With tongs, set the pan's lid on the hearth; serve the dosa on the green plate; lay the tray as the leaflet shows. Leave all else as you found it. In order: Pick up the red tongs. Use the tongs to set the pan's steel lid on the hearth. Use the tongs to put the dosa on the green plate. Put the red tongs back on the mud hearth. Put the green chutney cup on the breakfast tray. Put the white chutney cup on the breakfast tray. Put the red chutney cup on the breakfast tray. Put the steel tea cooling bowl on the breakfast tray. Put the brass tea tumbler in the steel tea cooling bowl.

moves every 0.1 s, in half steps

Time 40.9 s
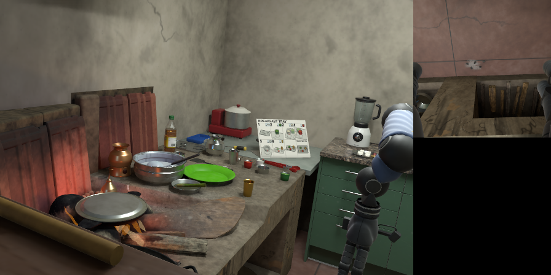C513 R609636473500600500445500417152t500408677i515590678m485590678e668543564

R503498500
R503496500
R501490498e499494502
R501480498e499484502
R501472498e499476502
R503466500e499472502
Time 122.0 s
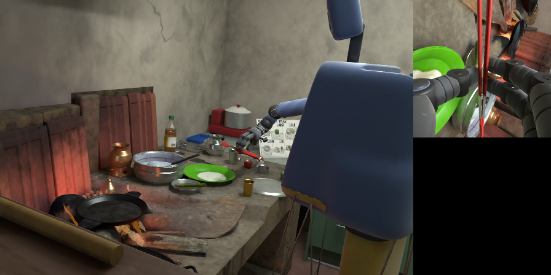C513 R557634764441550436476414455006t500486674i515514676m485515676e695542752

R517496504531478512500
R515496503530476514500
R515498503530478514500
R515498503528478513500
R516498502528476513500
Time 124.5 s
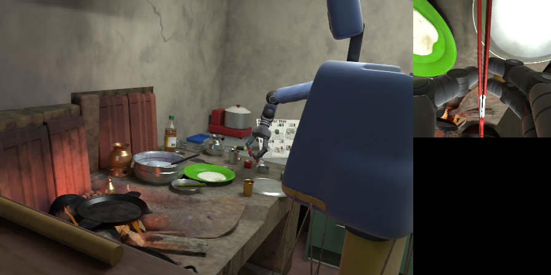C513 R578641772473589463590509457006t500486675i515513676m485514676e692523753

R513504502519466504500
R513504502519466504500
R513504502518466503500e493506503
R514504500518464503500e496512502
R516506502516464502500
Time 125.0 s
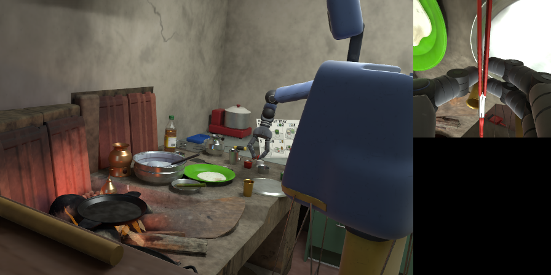C513 R582644773480594471598517490006t500486675i515513676m485514676e691522753

R516506502516464502500
R513504502516464502500
R513504502516464499500e490502503
R513504502516464499500e490512503
R514506500513464499500
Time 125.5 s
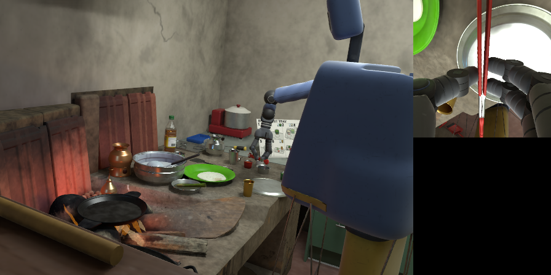C513 R586646775488597480595517525006t500486675i515513676m485514676e690522753

R514508500513464499500
R513506502514464498500
R513506502512464497500
R514504500512462497500
R516506502512462497500
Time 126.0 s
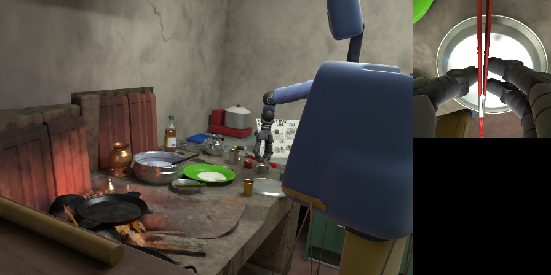C513 R590649776495599488581511557006t500486675i515513676m485514676e688520753

R516506502512462497500
R513506502512464497500
R513506502512464497500
R513504499510470497500e493490500
R508502499507480497500e494496501
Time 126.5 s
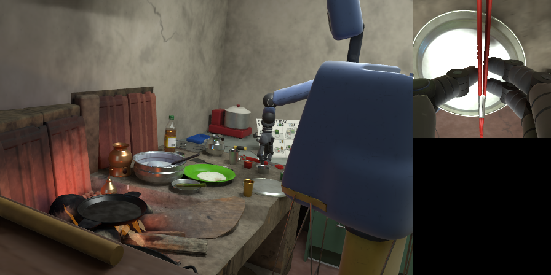C513 R594652777501600497559502581006t500486675i515513676m485514676e687518753

R504498498504490498500
hold
hold
hold
hold
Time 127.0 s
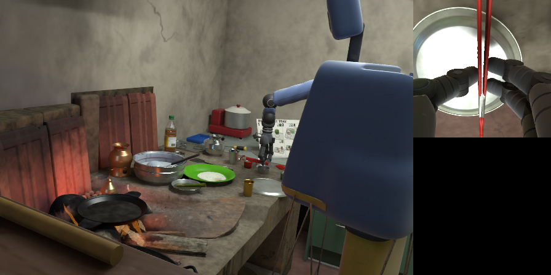C513 R595652778502600499555500584006t500486675i515513676m485514676e687518753

B501498500
B502493500
R500496500 B503488500
B504484501
Ri500484492 B505479501
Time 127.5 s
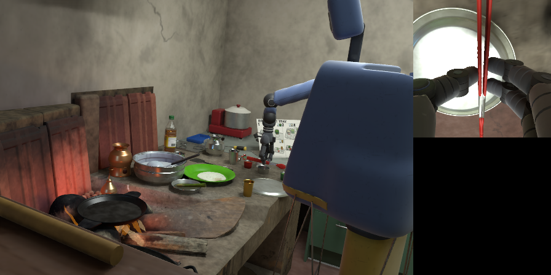C513 R597652782502600499555500584006t500486675i515513676m485514676e689518757

B507475501
B508471501
R500496497 B509467501
B509463501
B510460501
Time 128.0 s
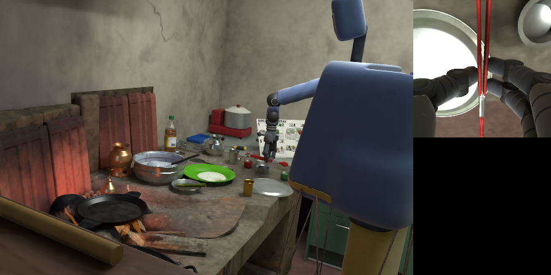C513 R604652796502600499555500584006t500486675i515513676m485514676e696518772

B511457502
B512456502
B512454502
B512453501
B513452501
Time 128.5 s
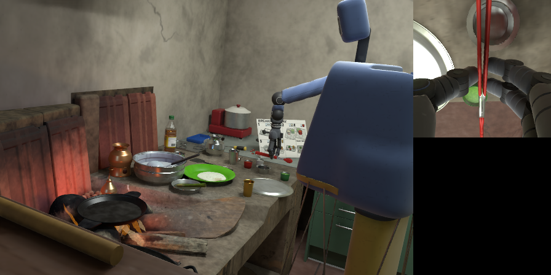C513 R615652817502600499554500584006t500486675i515513676m485514676e707518794

B513452502
B512453502
B512454502
B512456501
B511458501
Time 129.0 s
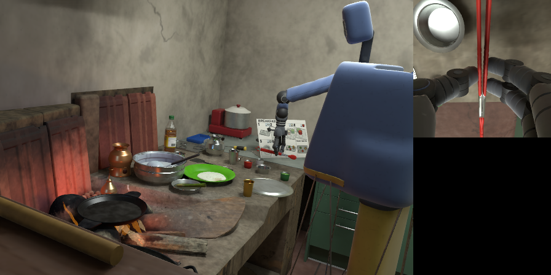C513 R626652839502600499554500584006t500486675i515513676m485514676e718518816

B510460501
B510463502
B509466501
B508470501
B507474501
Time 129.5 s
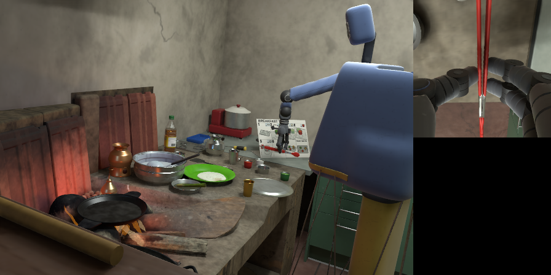C513 R634652856502600499553500585006t500486675i515513676m485514676e727518834

B506478501
B504483501
B503488500
B502493500
hold
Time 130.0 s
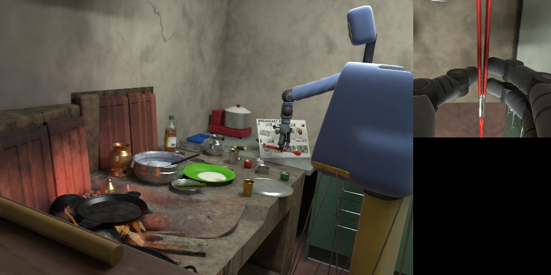C513 R638652864502600499553500585006t500486675i515513676m485514676e731518841

hold
hold
hold
hold
R501516496
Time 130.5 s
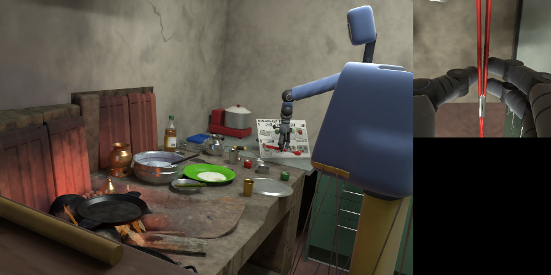C513 R638652864502600499553500585006t500486675i515513676m485514676e731518841

R500538493
R500564493
R500578493498500499500
R501580491e475556507
R502570494e489558505
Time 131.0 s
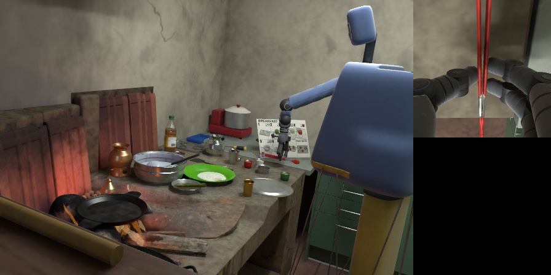C513 R638670862503600498553500585006t500486675i515513676m485514676e725527843

R502554497
R502536497
R500520497t500516493i500484493m500485494
R501510496
R500502497
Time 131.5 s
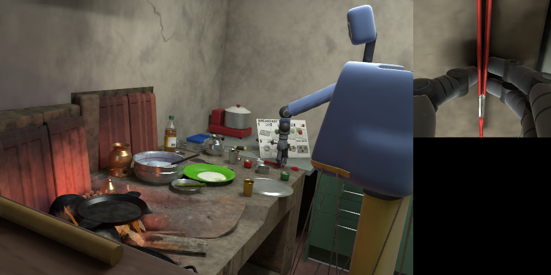C513 R638680862503600498553500585006t500486675i515513676m485514676e724533843

hold
hold
R500498497t500509497i500492497m500493498
Rt500501500i500499500m500499500
Rt500499500i500502500m500502500
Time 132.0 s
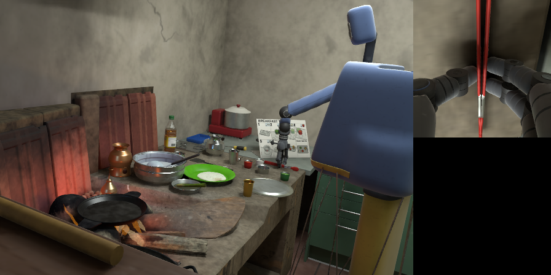C513 R638680862503600498553500585007t500484676i515513676m485514677e724533843

Rt500498499i500503500m500503500
Rt500497500i500504500m500504500
Rt500493499i500508500m500508500
R501498498t500482500i500519501m500519501
Rt500473500i500525501m500529500
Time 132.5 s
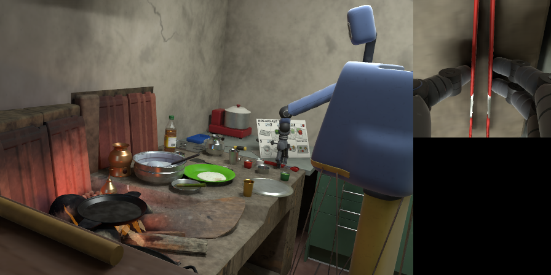C513 R638680862502600498553500585031t500472676i515524677m485526678e724533843

Rt500473499i500530500m500528499
Ri500526499m500518499
Rt500498500i500520499m500501500
Rt500506501m500494501
Ri500504500m500493501
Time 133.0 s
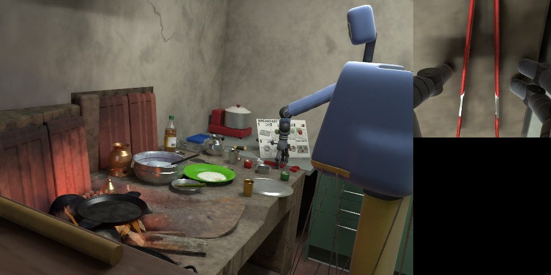C513 R638680862503600498553500585080t500451676i515557676m485549677e724533843

Rt500504501i500496501m500495501
Ri500488501m500495500
Ri500487501m500495500
Rm500495500
Rt500507499i500497500m500494499
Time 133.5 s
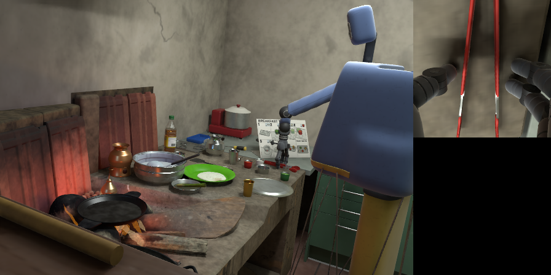C513 R638680862503600498553500585068t500455677i515546678m485543678e724533843

Rt500514498i500493500m500490499
Rt500514497i500493499m500490498
Rt500494501i500498501m500505501
Rt500488502
Rt500487502i500502501m500509501
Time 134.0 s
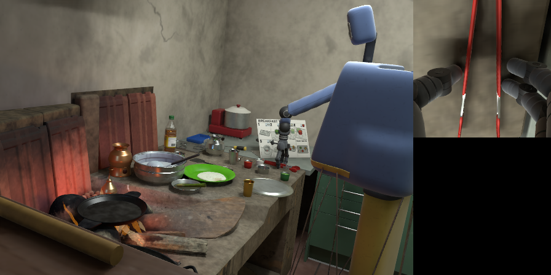C513 R638680862503600498553500585060t500459676i515542678m485541678e724533843

Rt500496500i500502501m500503500
Ri500503501
hold
hold
R501484498i500504501
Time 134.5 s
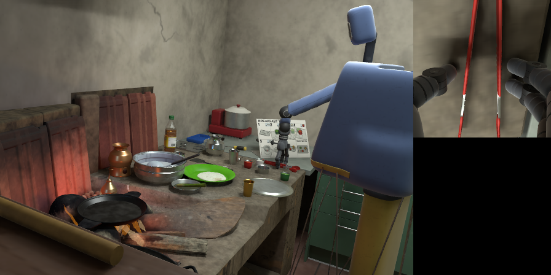C513 R638680862502600499553500585066t500455677i515542678m485544678e724533843

R501464498
R500442497i500501500
R499430494498504499500t500496500i500504499m500504500
R500438483497512498500t500494500i500504499m500506500
R501458471495520497500t500495500
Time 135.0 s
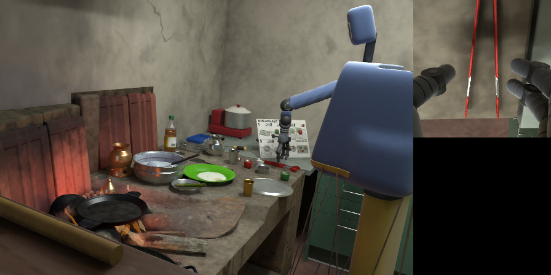C513 R638667861502600497556501583073t500452677i515547678m485546678e728528843

R499474460491530496500i500502500
R498484454488534496500
R501490451488536496500e500504500
R501488451489538495500
R499486450489538495500
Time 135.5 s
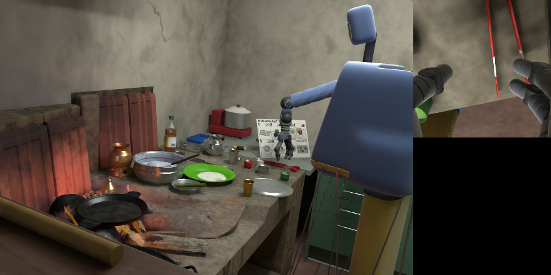C513 R638663851503599489577505564078t500449676i515549678m485549678e730528842

R499488450490536497500
R502490450490536497500
R502488450488536496500
R501488451488536496500
R499488450488538496500
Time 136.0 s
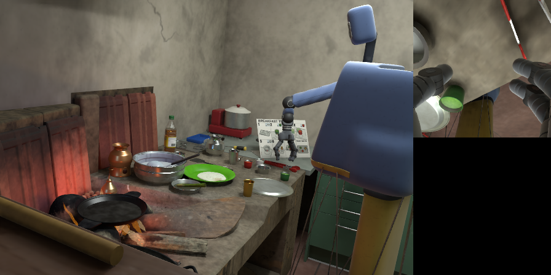C513 R638660837501597477595507531078t500449676i515549678m485549678e734531842

R501488451490538497500
R502490450488536499500e529508494
R502490450487536498500
R502488450488536496500
R500490448490536497500
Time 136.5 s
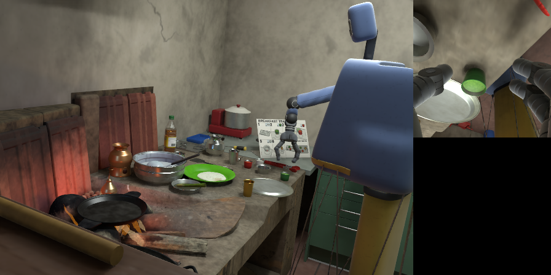C513 R637658824494595469600505496078t500449676i515549678m485549678e741533840

R501486451490538497500
R502488450488538496500
R501488451490536497500
R502490460491528499500
R499492470493520500500
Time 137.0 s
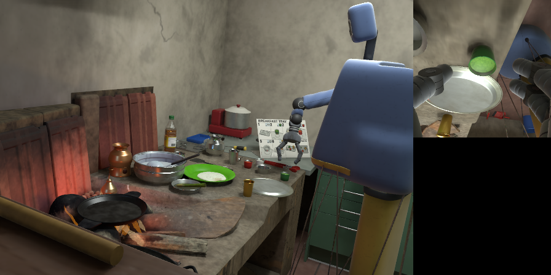C513 R637655812485592464593501464078t500449676i515549678m485549678e750536837

R500496483496510499500
R499498494497504500500
hold
R501496498
hold
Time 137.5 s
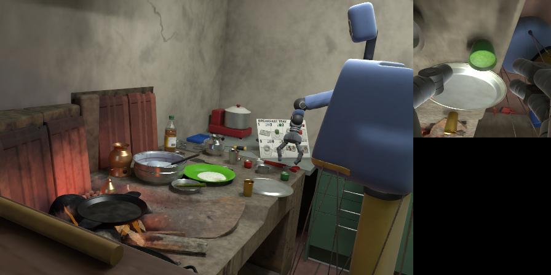C513 R637655810484591462592500460078t500449676i515549678m485549678e752536837

hold
R498514489
R494534481
R491554474
R491566471
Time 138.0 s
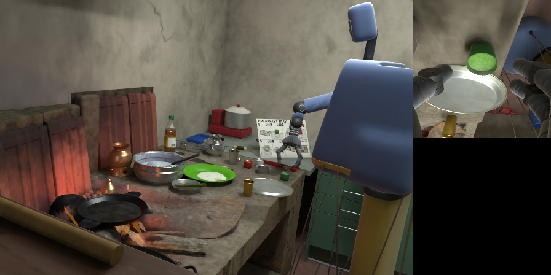C513 R636662807484591462592500460078t500449676i515549678m485549678e749539838

R492564470
R493552473
R494538478e479514505
R494528484e486512502
R497514490e494506501
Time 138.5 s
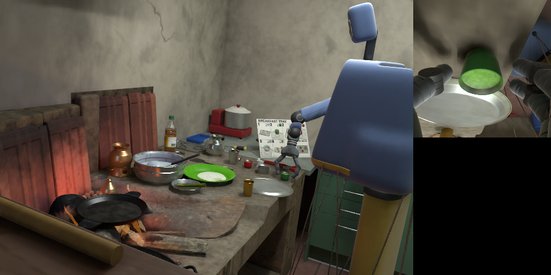C513 R634676801484591462592500460078t500449676i515549678m485549678e743545839

R499506494e497502500
Re500502500
hold
R500498497t500504500i500496500m500496500
Rt500505500i500495500m500495500
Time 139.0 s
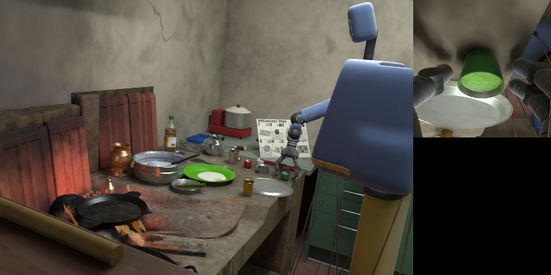C513 R634677801484591462592500460077t500450677i515549678m485549678e742545839

Rt500505500i500495500m500495500
Rt500505500i500495500m500495500
Rt500505500i500495500m500495500
Rt500505500i500495500m500495500
Rt500505500i500495500m500495500
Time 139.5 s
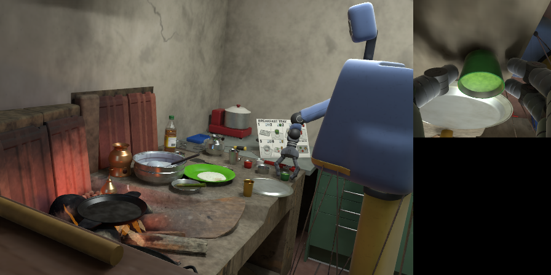C513 R634677801484591462592500460061t500458677i515541678m485541678e742545839

Rt500505500i500495500m500495500
Rt500505500i500495500m500495500
Rt500505500i500495500m500495500
Rt500499500i500495500m500495500
Ri500495500m500499500
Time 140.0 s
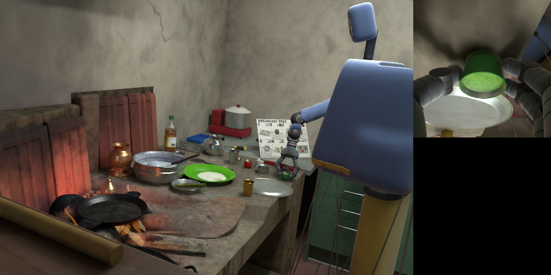C513 R634677801484591462592500460050t500463677i515534678m485536678e742545839

Rt500501500i500499500
Rt500507499i500499499m500498499
Rt500511498i500496499m500494499
Rt500512497i500493498m500492498
hold
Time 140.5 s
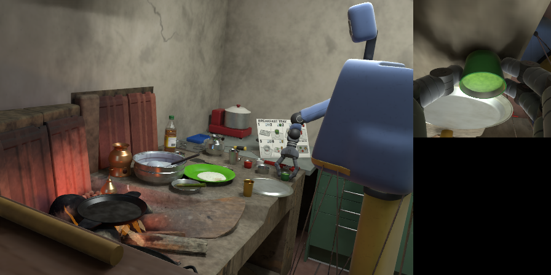C513 R634677801484591462592500460048t500464676i515533678m485535678e742545839

Ri500492498m500491498
hold
hold
hold
R501496498
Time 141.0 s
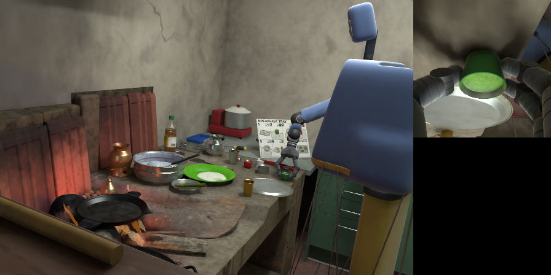C513 R634677801484591462592500460047t500465676i515533678m485535678e742545839

hold
R500496500
hold
hold
hold
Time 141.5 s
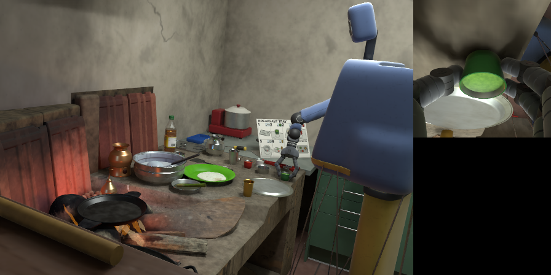C513 R634677801484591462592500460047t500465676i515533678m485535678e742545839

R500492497
R500482497e500488500
R501468498e501474498
R501456498e501460498
R501446496e503454500
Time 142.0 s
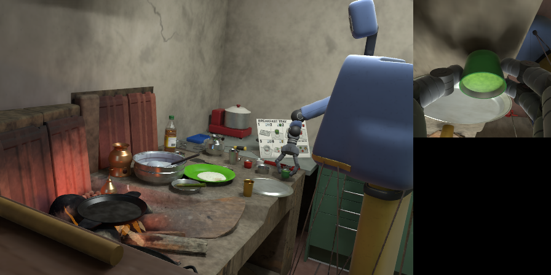C513 R634671801484591462592500460047t500465676i515533678m485535678e743540839

R501442496e506456499
R501450498e504462498
R501454498e500460500
R500460497e500462500
R500462497e500464500
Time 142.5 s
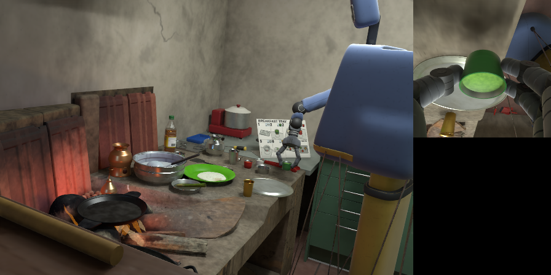C513 R634659801484591462592500460047t500465676i515533678m485535678e743529839

R500462497e500464500
R500460497e500464500
R500460497e501466498
R500456497e501462498
R501458498e500458500
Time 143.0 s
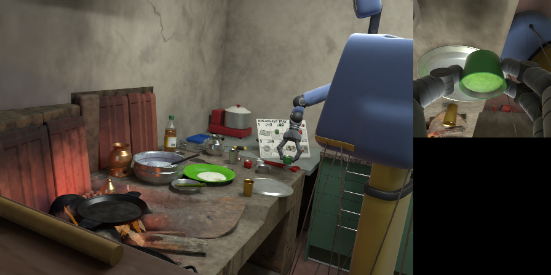C513 R634649801484591462592500460047t500465676i515533678m485535678e743519839

R501470498e497466500
hold
hold
hold
R500494497
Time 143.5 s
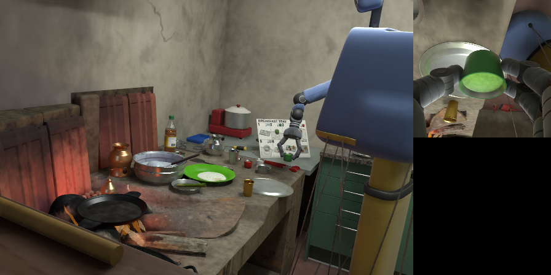C513 R634646801484591462592500460047t500465676i515533678m485535678e742514839

hold
hold
B500498503
B499494509
B497490516
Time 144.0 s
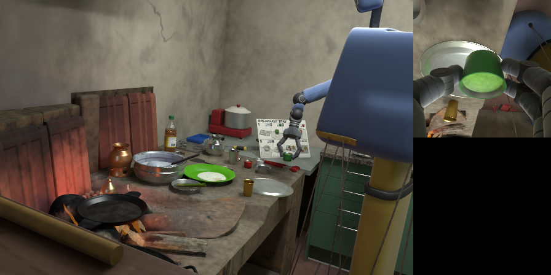C513 R633645801484591462592500461047t500465676i515533678m485535678e741514840

B496487522
B496483528
B495479534
R500496497 B494476541
B493472546
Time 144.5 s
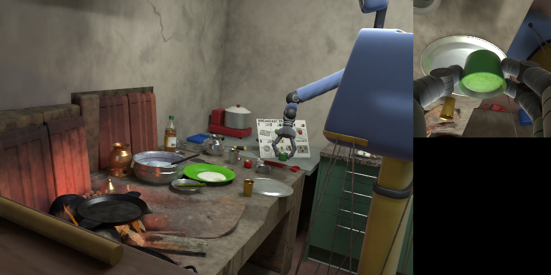C513 R624646801488591461596500471047t500465676i515533678m485535678e728514852

B493469552
B493466557
B492463561
B491460565
B491458569
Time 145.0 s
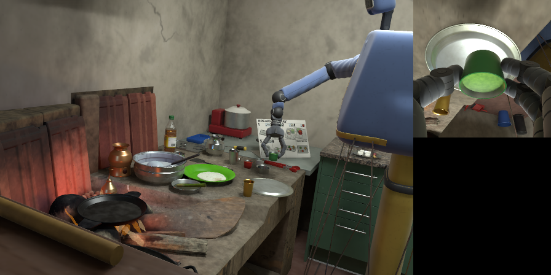C513 R609646797497591459600500492047t500465676i515533678m485535678e699514869

B491456572
B490454575
B490453577
B490453578
B490452579
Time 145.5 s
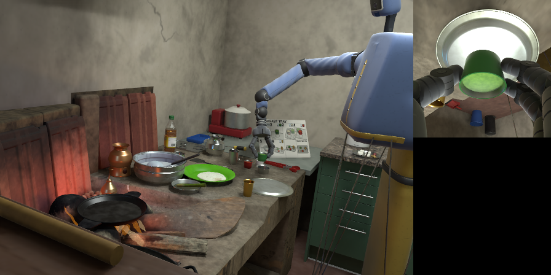C513 R590646788508591460598500520047t500465676i515533678m485535678e657514882

B490451580
B491451580
B491452580
B490453578
B490453576
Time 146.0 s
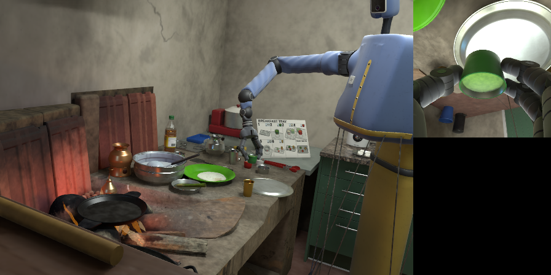C513 R573646773520591464588500548047t500465676i515533678m485535678e610514882

B491455574
B491457571
B491459568
B492461564
B492464560
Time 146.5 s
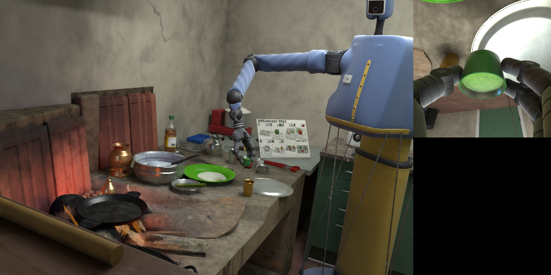C513 R563646757528591470573500569047t500465676i515533678m485535678e570514871

B492466555
B493469550
B494473545
B494477539
B495480533
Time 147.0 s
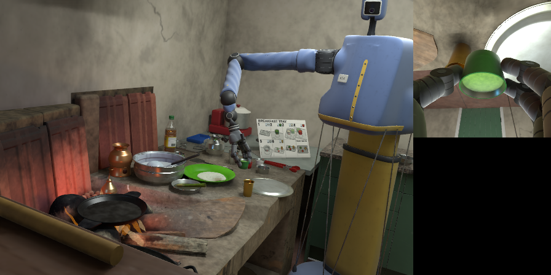C513 R559646744533591476559500580047t500465676i515533678m485535678e546514858

B496484527
B497488520
B498492514
B499496507
hold
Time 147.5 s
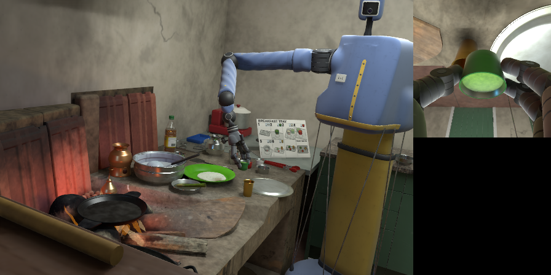C513 R558646739535591478554500584047t500465676i515533678m485535678e537514852

hold
R495494521500508500500
R483490547500518500500
R470486577500528500500
R464484595500534500500
